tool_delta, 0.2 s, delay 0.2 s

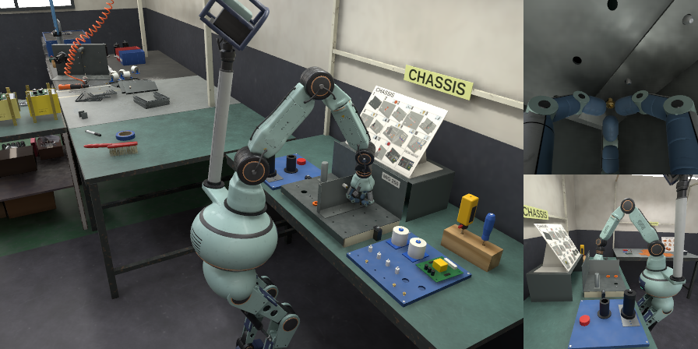R 420 912 1557, 8 97 21, -53 -14 84, 13, tips 0 -15 133, 13 7 132, -13 7 132. Base. Camera 961, 0 45 89, 100 0 0

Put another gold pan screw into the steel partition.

R501499482500500500506t500497500i501501500m497502500 B500500500
